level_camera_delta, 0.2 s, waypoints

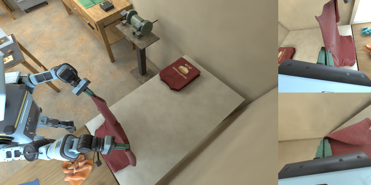R -122 770 94, 92 40 -3, -39 87 -31, 2. L -349 772 403, 68 58 -45, -72 42 -55, 2. Base. Camera 1215, -6 88 48, 100 7 0

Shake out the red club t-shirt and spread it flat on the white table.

R500500500500500500498 L500499500500500500498 B500500500
